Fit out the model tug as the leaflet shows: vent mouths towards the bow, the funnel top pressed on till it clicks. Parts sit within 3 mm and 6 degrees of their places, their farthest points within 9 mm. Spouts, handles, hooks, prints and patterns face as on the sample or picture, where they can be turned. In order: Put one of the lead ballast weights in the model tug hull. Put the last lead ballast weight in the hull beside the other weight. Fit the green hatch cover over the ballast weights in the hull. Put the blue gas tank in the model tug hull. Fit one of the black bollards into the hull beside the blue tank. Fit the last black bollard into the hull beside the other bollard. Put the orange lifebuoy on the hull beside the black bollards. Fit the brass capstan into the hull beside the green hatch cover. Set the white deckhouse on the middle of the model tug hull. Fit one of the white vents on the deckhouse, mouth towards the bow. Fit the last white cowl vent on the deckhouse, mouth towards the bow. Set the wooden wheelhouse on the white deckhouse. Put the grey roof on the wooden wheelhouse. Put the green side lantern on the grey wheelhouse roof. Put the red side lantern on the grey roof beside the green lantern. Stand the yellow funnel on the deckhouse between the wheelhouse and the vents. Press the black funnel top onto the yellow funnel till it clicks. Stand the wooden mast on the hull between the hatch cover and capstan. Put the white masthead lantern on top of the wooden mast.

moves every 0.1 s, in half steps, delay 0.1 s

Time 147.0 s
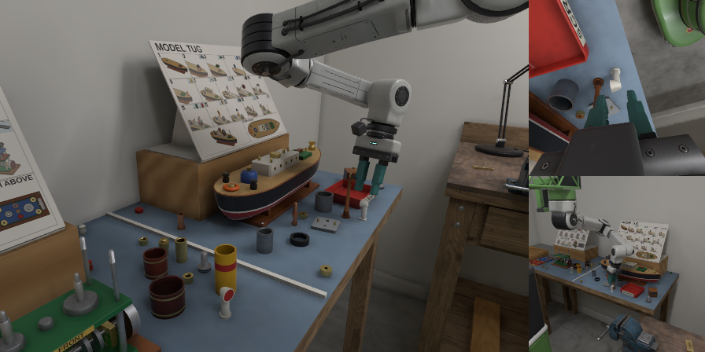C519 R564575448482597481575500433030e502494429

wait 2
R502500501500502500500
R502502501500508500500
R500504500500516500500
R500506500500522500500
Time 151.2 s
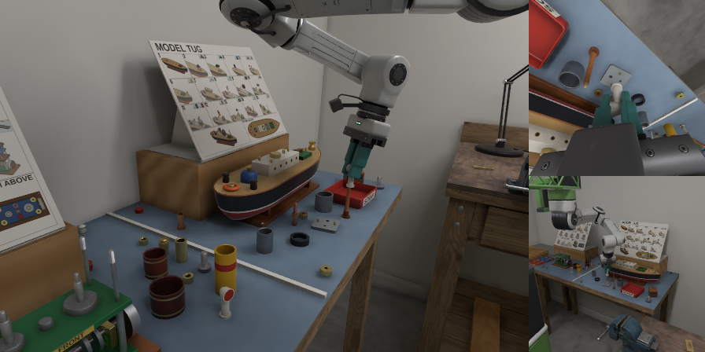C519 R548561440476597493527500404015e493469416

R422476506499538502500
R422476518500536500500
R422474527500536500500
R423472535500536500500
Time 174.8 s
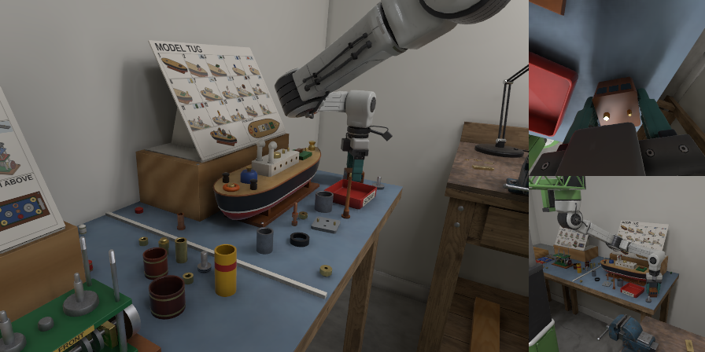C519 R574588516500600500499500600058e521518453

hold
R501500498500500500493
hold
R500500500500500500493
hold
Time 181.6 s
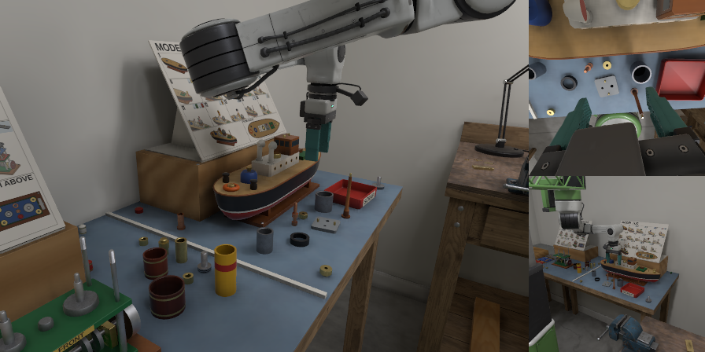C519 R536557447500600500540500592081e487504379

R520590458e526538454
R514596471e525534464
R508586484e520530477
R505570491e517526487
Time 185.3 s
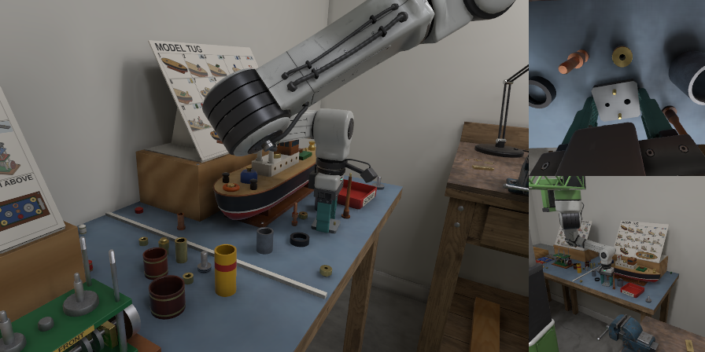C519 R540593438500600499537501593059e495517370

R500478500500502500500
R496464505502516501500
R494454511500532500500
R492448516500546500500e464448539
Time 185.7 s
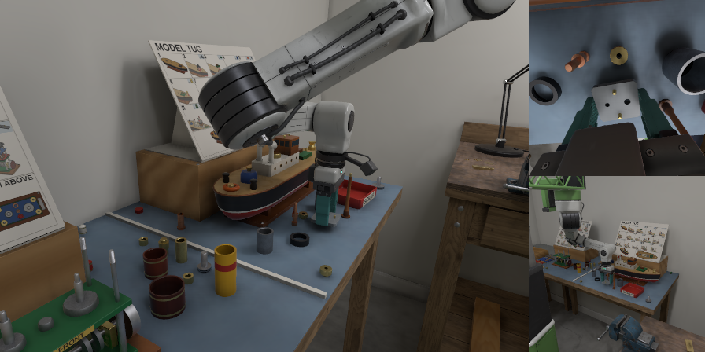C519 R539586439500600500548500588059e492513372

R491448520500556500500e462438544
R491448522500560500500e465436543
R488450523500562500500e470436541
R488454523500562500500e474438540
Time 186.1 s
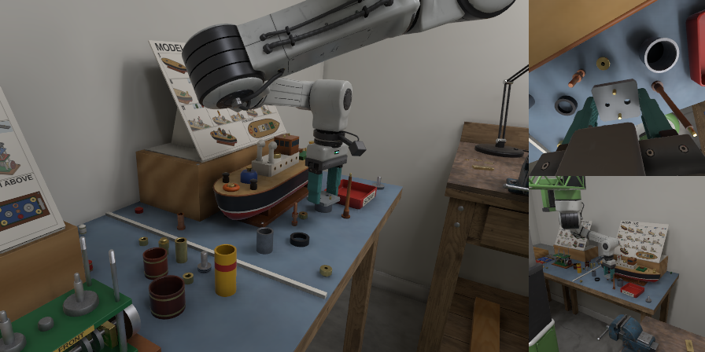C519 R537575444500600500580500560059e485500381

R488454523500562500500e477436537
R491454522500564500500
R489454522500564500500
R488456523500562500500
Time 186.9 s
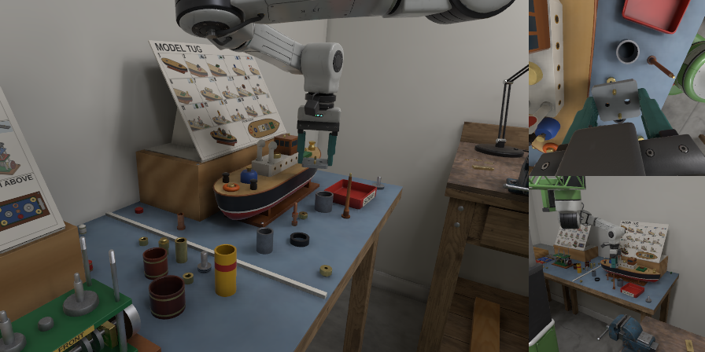C519 R532557454500600500596500473059e480476394

R485462527500562500500
R487464527500562500500
R486466529500564500500
R486468529500564500500e501468515
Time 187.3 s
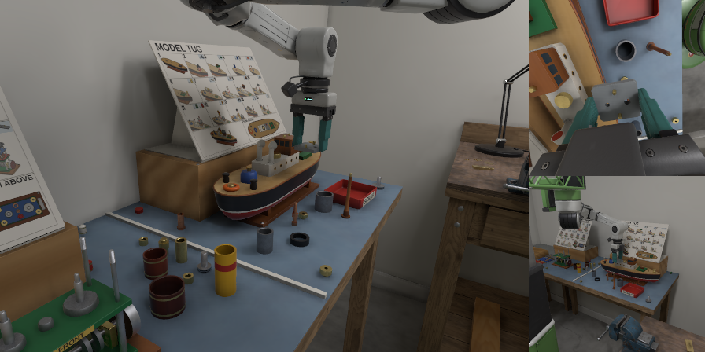C519 R529549459500600500574500433059e480468397

R484470530502562501500e503468516
R485472533502562501500
R482474534500564500500
R482480534500564500500
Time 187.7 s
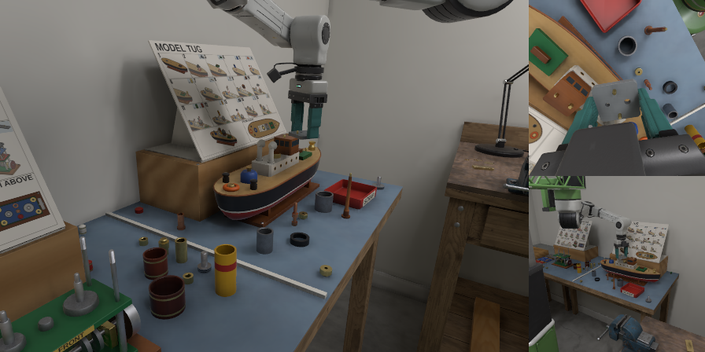C519 R526543466500600500537500407059e480463401

R484482537500562500500
R480486540500562500500e503492522
R480490542500564500500e504492525
R479496544502564501500
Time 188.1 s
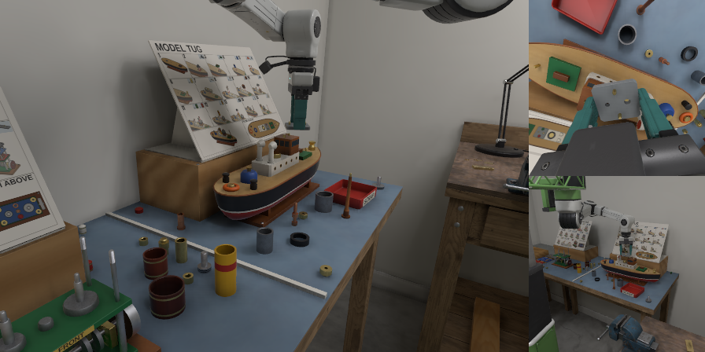C519 R522540474500600500492500400059e481462405

R479502544502560501500
R480512540500552500500
R484518530499544502500
R491520520499528502500e501510515
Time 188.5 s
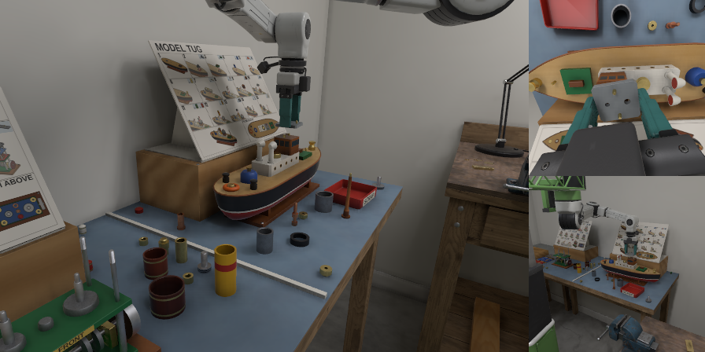C519 R518542483500600500455500411059e482465411

R494518511502514501500e503506511
R499512504
R500506500500502500500
hold
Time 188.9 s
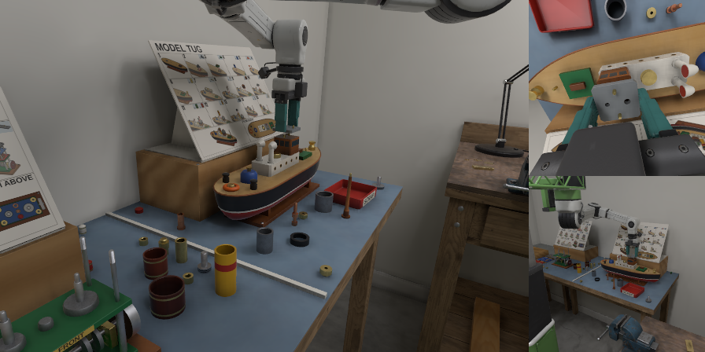C519 R517545484500600501449500414059e482466412

hold
hold
R503504499
R504512499500498500500
R502514501
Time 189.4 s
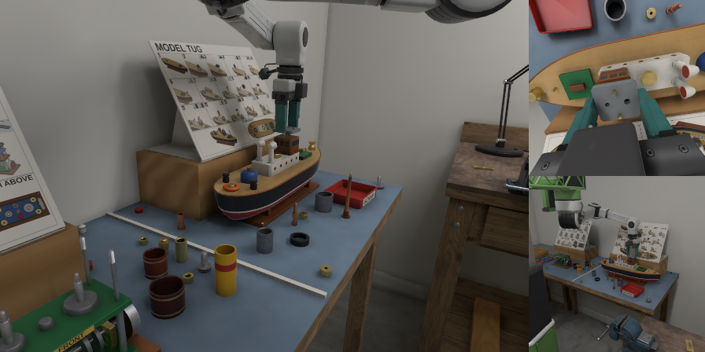C519 R517546484500600500449500414059e482467412

R500512500
R500506500
hold
hold
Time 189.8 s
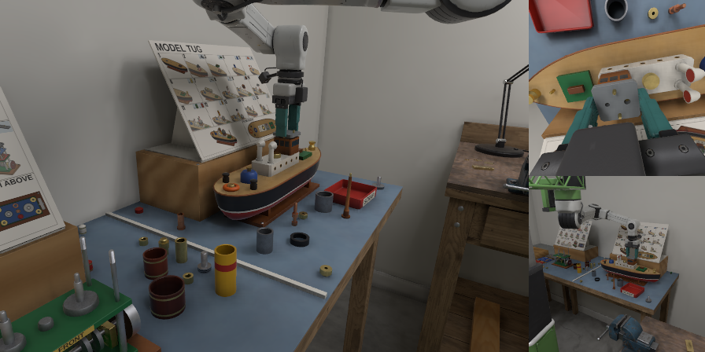C519 R517548484500600500449500414059e482468412

R500504500
R500506500
R500508500
R500508500
hold
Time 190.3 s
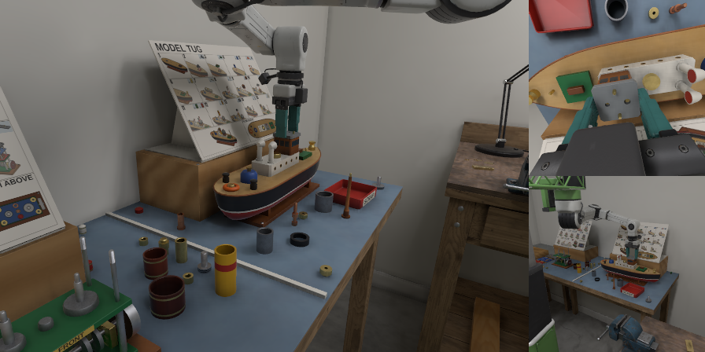C519 R517549484500600500449500414059e482469412

R500504500500500500513
hold
hold
hold
hold
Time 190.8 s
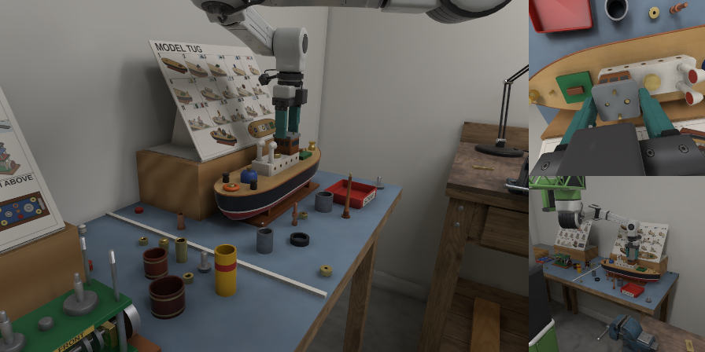C519 R517549484500600500449500414072e482469412

hold
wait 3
Re504464512
Re507442517
Re510440520
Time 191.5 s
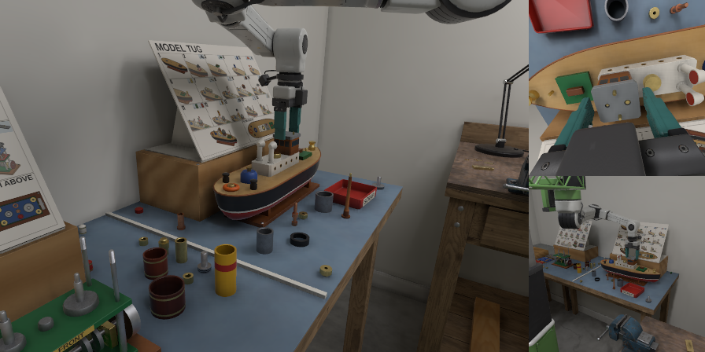C519 R517550484500600500449500414072e483463414

Re508458513
hold
hold
hold
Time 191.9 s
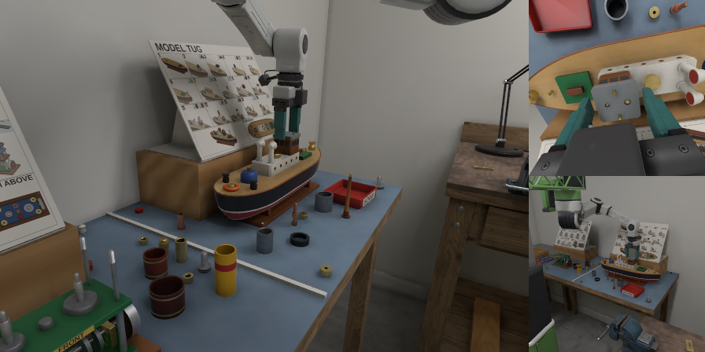C519 R517550484500600500449500414072e484458416

R501490498
R501480498500500500493
R500464500
R502452501500500500493
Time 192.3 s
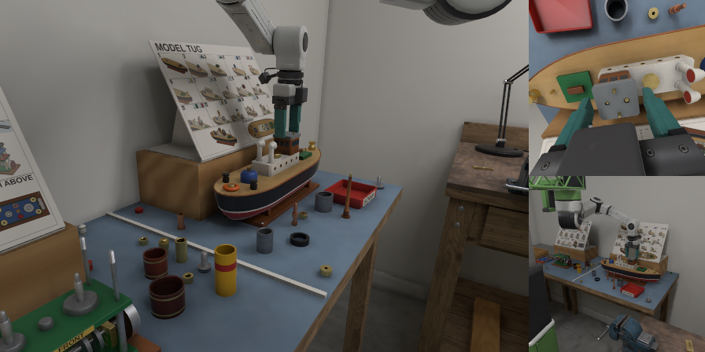C519 R517547484500600500449500414072e484456415

R502456501e504470495
R500470500498500499493
R500486500498500499493
R500496500500500500500
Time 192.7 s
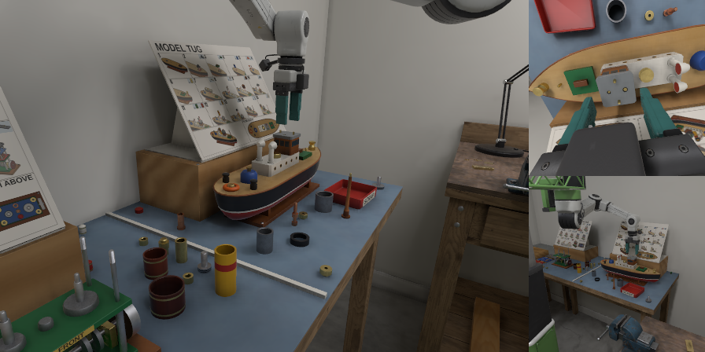C519 R518539484500600500449500414065e484451414

R500500500500500500493
R500500500500500500493
R500500500500500500493
R500498500500500500493
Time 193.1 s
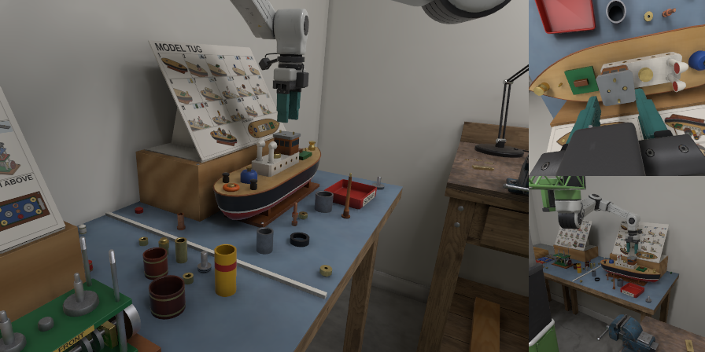C519 R517539484500600500449500414049e484451414

R500498500500500500493
R500500500500500500493
R500500500500500500492
hold
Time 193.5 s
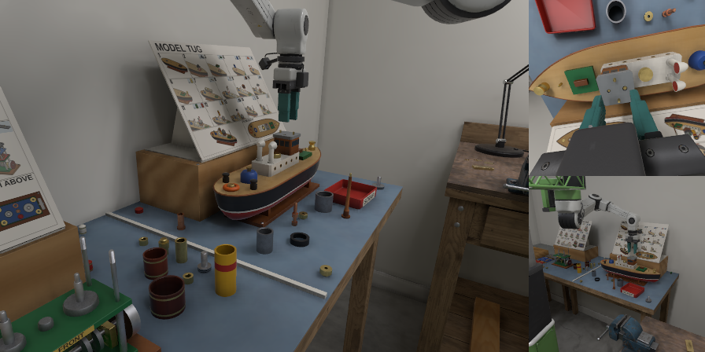C519 R517539484500600500449500414034e484451414

B500500499
B501500493
B504500481
B507501467
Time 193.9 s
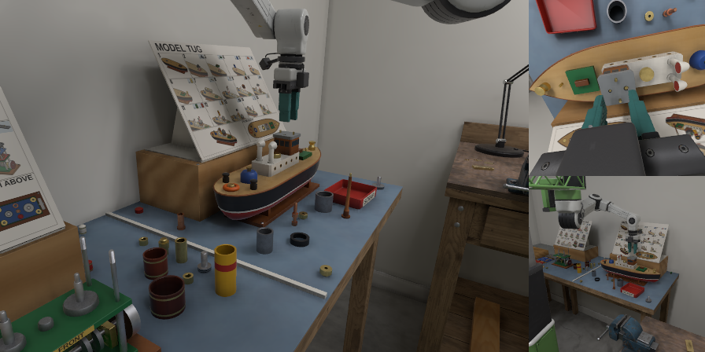C519 R519539486500600500448500415034e485451419

B509501455
B511501444
B512500436
B514500431
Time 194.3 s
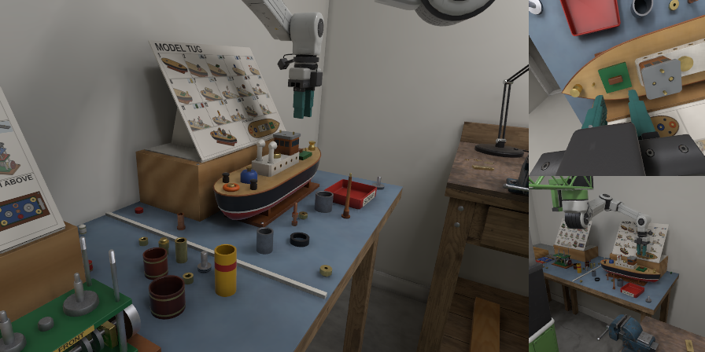C519 R534539506500600500436500423034e491452447

B514501428
B514501428
B513501432
B512501437
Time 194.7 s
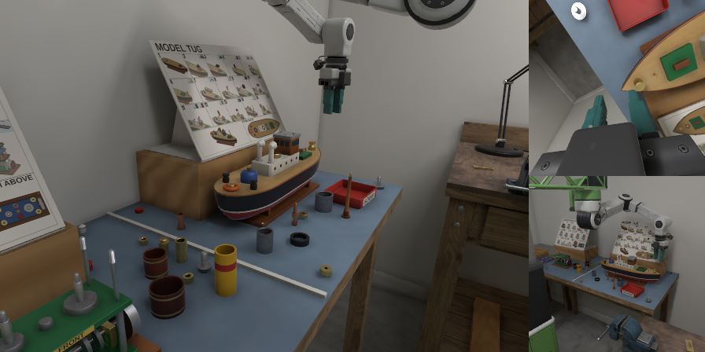C519 R562539530500600499421500439034e507451482

B511501445
B509500456
B506500469
B503500483
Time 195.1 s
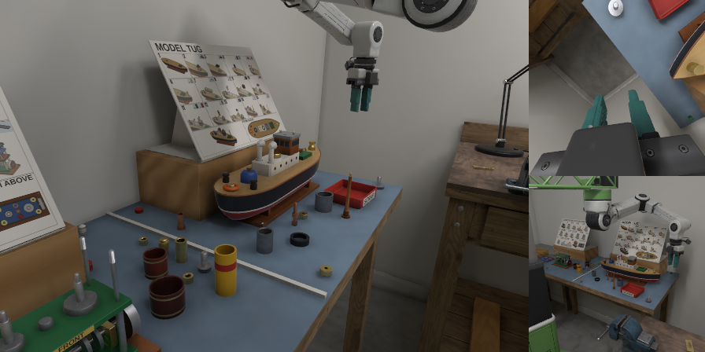C519 R584539543500600499412500452034e520451502

hold
hold
hold
R497502503500494500500
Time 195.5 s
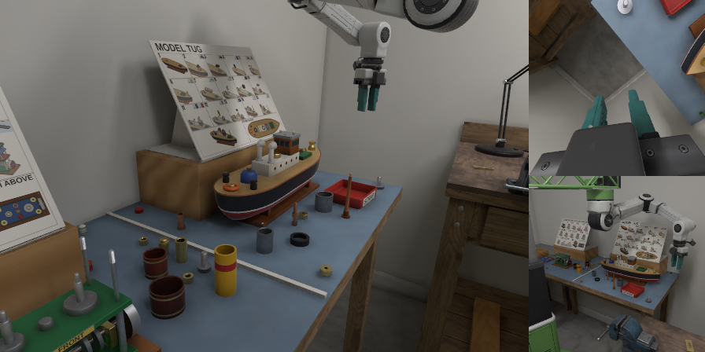C519 R586539544500600499411500454034e521451503

R492504506498486499500
R484508511496474499500
R477512518495462496500
R469516523494450494500e488516492
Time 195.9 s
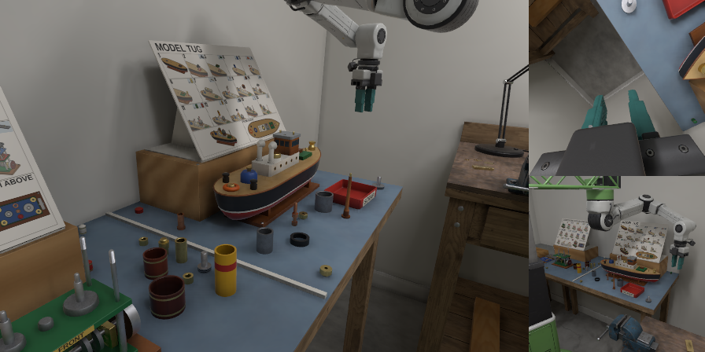C519 R583541547502600497421500439034e520454502

R464518526494440494500e485516489
R461518529496436494500e482520485
R462520532496436492500e482524485
R462520532497436491500e484522486
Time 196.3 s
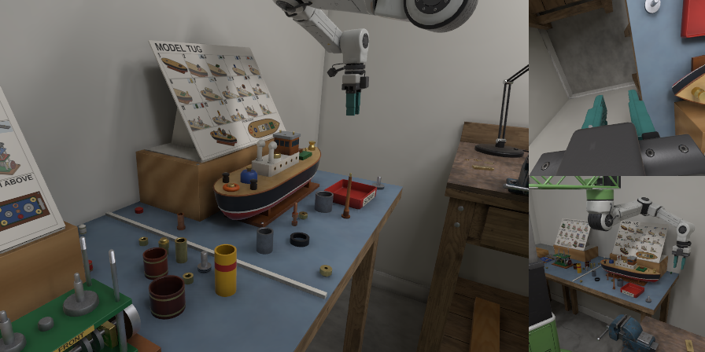C519 R575545553509600496456500410034e516458500

R462518532497434491500e482520484
R463518530499434491500e481520481
R460520531499436491500e481524481
R461520529501436490500e483520482
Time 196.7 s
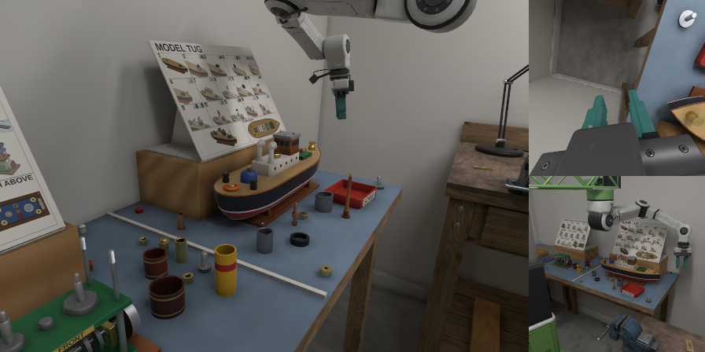C519 R567549560517599500502499400034e513463496

R461520529503436491500e482516479
R457518528503436491500e484512480
R455518527505436491500
R456520523505436491500
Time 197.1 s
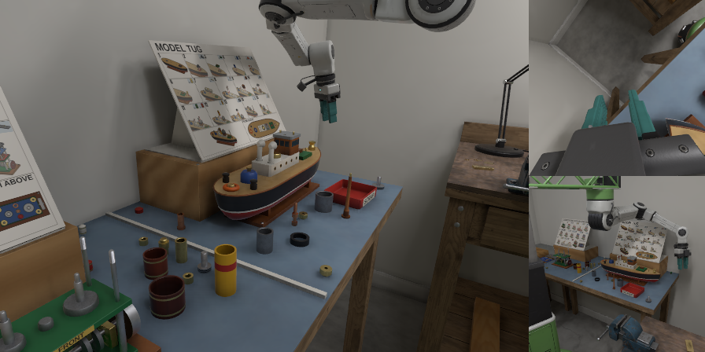C519 R558553566521597511547500412034e509466492

R456518523506436494500
R454518523506434494500e487496481
R453518520508434494500e492488487
R450518517508436494500e493488489
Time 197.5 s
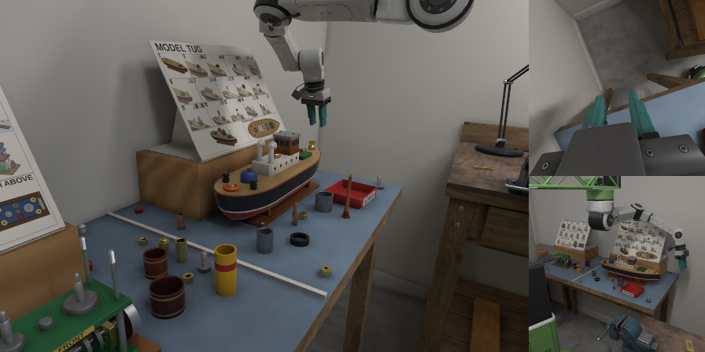C519 R549557570517595525583500444034e507466488

R451518515508436496500e496484492
R451518515509434497500e505476504
R449518513511434499500
R446516510511436499500e508482509
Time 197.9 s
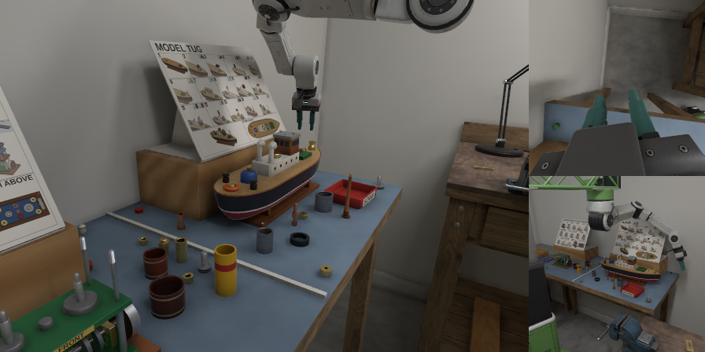C519 R538561573505593537599500487034e507462488

R445516507511436499500e504500508
R446520505508434501500e507504511
R446520503508434503500e504518508
R443518500509434505500e504522508
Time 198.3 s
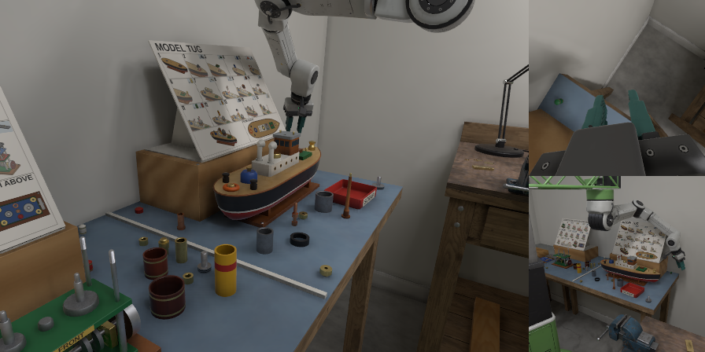C519 R526565575486590541594500533034e508463490

R440516497509432505500
R444518496509434505500
R444518492508434507500e516520522
R443518487506434508500e518522527
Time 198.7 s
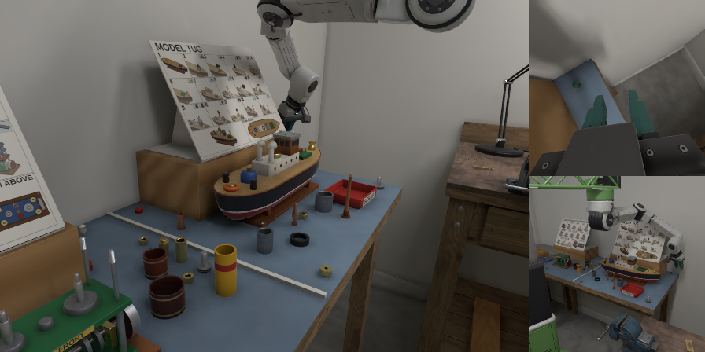C519 R514569574464587534568500573034e510468493

R441518487506434508500e521526526
R444520486503434509500e523536527
R444520484503436509500e525538527
R446520484503436509500e532538532
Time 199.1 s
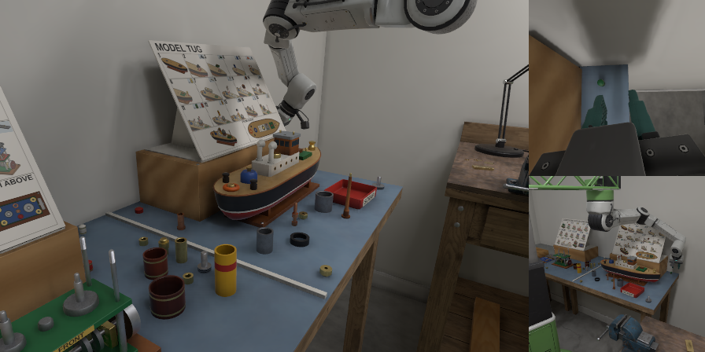C519 R502573571447583515527500596034e515475499

R447526482501438511500
R456528485499444508500
R465530486500454506500
R476524490501470504500
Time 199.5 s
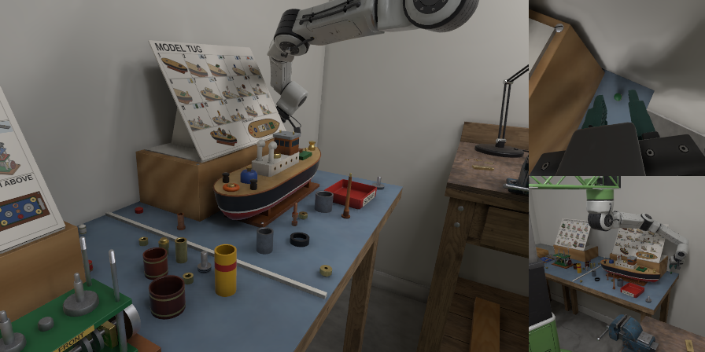C519 R492579568440580492486500599034e522486504

R487520494501484504500
R496512499499494502500
hold
R500500500500500500500
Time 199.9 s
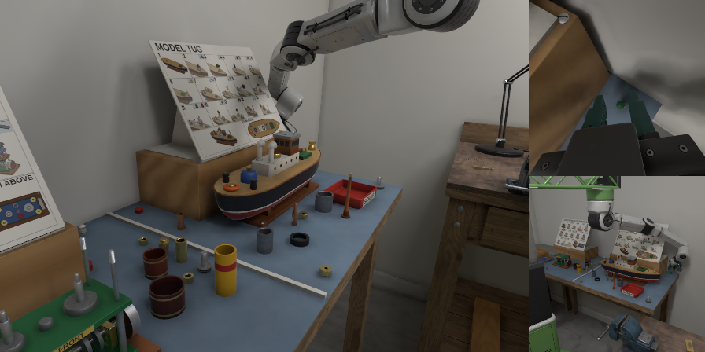C519 R490582567440579487479500598034e525490506

R500498500
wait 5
R502490501
R502478501
R500456500
R500438500500500500510e481448494
